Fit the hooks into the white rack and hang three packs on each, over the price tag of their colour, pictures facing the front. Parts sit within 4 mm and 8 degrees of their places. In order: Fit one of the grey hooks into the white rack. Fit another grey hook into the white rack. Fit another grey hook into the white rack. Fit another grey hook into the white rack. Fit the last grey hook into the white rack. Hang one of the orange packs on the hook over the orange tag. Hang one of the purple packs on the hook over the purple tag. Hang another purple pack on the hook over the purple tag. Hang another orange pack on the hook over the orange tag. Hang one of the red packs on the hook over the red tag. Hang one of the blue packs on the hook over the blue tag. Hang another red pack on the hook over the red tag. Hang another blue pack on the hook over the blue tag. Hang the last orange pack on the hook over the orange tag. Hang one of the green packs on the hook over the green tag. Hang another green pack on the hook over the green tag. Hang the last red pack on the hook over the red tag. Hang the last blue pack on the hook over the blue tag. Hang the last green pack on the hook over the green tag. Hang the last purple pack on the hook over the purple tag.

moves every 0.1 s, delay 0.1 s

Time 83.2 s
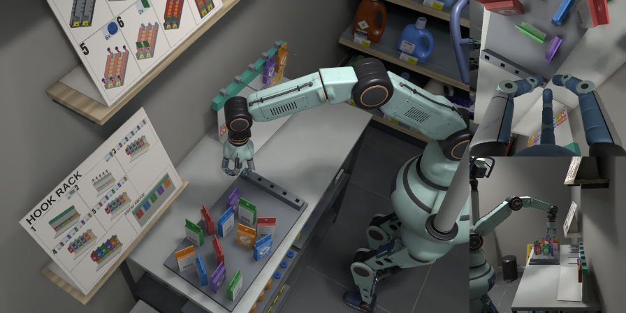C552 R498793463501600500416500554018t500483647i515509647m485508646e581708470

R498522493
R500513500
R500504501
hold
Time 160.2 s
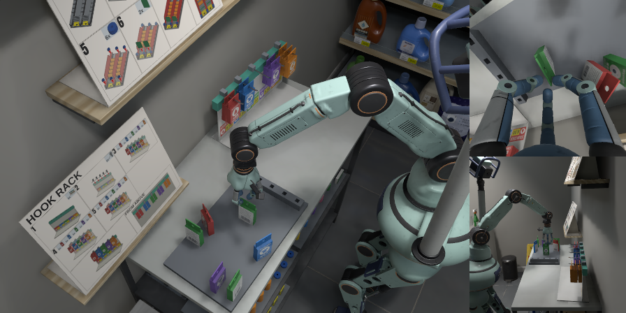C552 R503805451500600500400500498017t500483646i514509647m486508647e576696455

Rt500504500i495497500m504498500
Rt500504500i495497500m504497500
Rt500504500i495497500m504497500
Rt500504501i499500500m501500500
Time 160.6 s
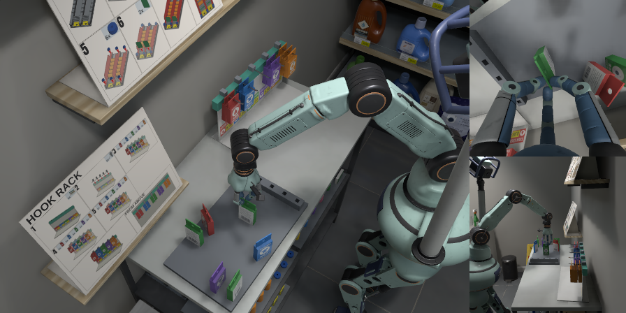C552 R503806451500600500400500498007t500489646i510505647m490505647e576696455

Rt500504500i500500499
Rt500505497i490494494m510496495
Rt500516489i474485481m525486482
Rt500526480i462478465m536480467
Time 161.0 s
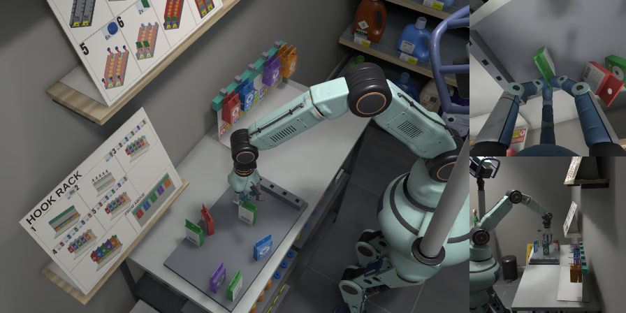C552 R503806451500600500400500498000t500492645i508505646m493502645e576696455

R500498500t500528478i461478460m535482465
R500487500i463478462m535482464
R500474501500501501500
R503461509500504500500
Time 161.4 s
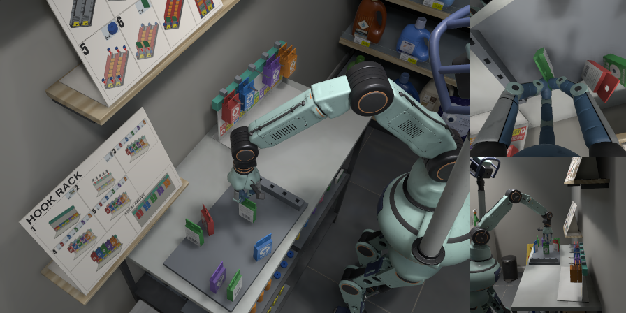C552 R503801451500600500400500499000t500493644i507505646m494501645e578694455

R508456520499509500500
R513466538499516500500
R518482554499523499500
R520490561499526499500
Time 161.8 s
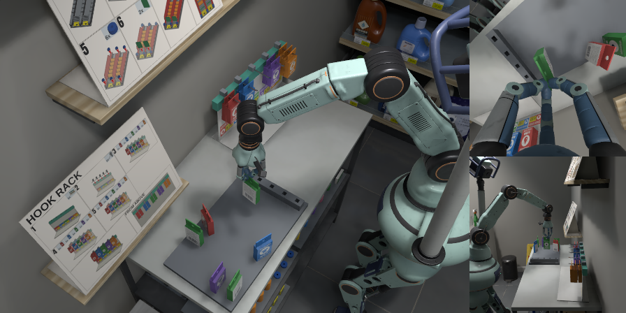C552 R508787466500600499402500521000t500493644i507505646m494501645e587686462

R521492561500526500500
R521492561500526500500
R521493560500526499500
R521493560500526499500
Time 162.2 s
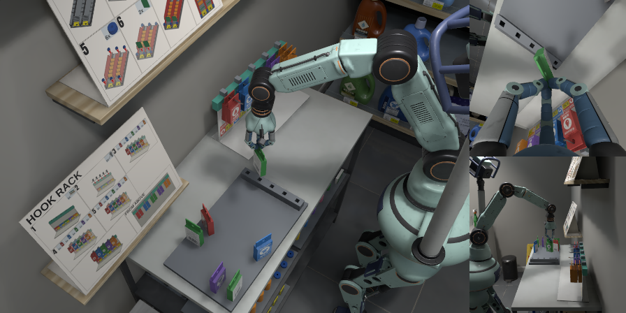C552 R518783493499600498418500558000t500493644i507505646m494501645e593683472

R521492560500526500500
R521492561500526500500
R521492560500526500500
R521492561500526500500
